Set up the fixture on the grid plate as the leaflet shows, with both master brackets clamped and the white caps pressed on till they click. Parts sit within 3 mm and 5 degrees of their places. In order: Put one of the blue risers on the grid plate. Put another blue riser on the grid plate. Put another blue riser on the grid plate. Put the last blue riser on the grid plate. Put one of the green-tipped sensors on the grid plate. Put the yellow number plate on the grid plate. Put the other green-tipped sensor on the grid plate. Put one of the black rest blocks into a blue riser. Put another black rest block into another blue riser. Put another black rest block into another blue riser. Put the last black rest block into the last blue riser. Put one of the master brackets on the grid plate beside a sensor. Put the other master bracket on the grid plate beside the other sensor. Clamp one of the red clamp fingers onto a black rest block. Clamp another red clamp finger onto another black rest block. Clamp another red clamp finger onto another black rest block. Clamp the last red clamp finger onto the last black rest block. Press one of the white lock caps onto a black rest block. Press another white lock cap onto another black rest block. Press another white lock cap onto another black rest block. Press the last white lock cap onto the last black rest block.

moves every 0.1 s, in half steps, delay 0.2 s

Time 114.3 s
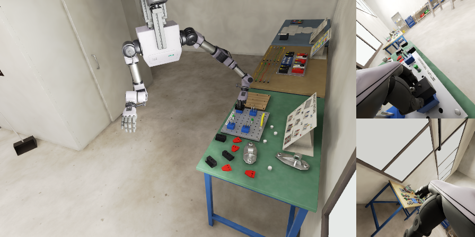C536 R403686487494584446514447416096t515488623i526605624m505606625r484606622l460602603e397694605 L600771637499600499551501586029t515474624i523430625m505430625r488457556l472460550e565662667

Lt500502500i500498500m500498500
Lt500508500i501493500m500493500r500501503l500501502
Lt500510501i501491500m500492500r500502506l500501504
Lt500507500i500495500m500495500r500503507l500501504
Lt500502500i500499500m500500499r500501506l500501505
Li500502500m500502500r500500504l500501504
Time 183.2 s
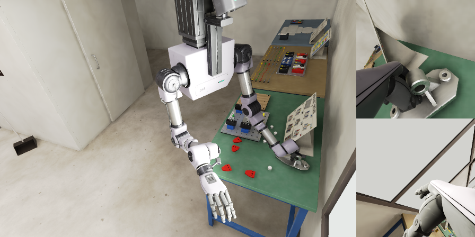C536 R511686353509584446536447423096t515488623i526605624m505606625r484606622l460602603e473694465 L651784485500600500432500427012t514466624i522440625m505440625r489460561l473462555e583691514

L500466500
L502444499500504500500
L507428498500510500500r500499499l500499499
L504414499500514500500
L504410501500516500500
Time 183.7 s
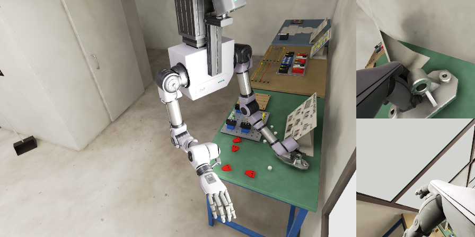C536 R511686354509584446536447423096t515488623i526605624m505606625r484606622l460602603e473694465 L650778485499600500431500428012t515467624i522440625m505440625r488459557l473461552e581692518

L504412499500516500500
L504414499500516498500
L504414499500516498500
L504412501500516500500
L504414499498516500500
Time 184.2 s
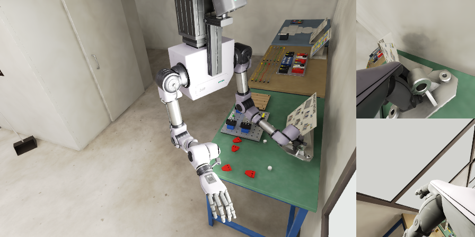C536 R511686353509584446536447423096t515488623i526605624m505606625r484606622l460602603e473694465 L651757485500600500422500438012t515467624i522440625m505440625r488458556l472460552e577694530

L505412497498516500500
L502412499500516500500
L504414501500516500500
L506414501500516500500
L506418501500516500500
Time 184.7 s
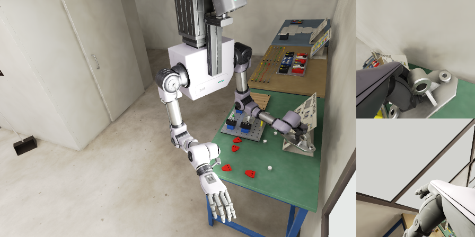C536 R511686354509584446536447423096t515488623i526605624m505606625r484606622l460602603e473694465 L651735485500600500413500450012t515467624i522440625m505440625r488458556l472460552e578693537

L506426501500514500500
L507440504500512500500
L512458509500510500500
L516474512500506500500
hold
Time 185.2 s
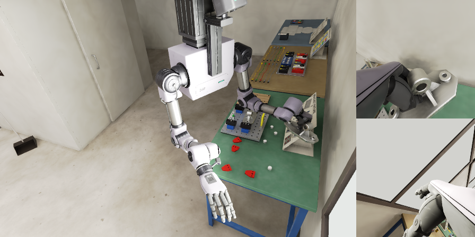C536 R511686354509584446536447423096t515488623i526605624m505606625r484606622l460602603e473694465 L652716486500600500407500463012t515467624i522440625m505440625r488458556l472460552e584691542

L506492501
hold
L502494500
B499500501
B494498506
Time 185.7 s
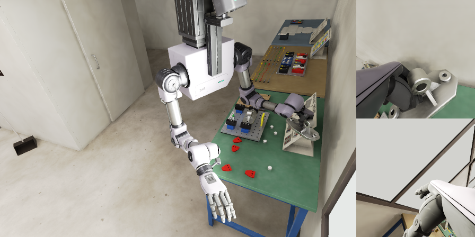C536 R511686353509584446536447423096t515488623i526605624m505606625r484606622l460602603e473694465 L654714488500600500406500465012t515467624i522440625m505440625r488458556l472460552e588690545

B484496516
Li498520491r500499500l500499499 B473492527
B462489538
B453486548
B446483555
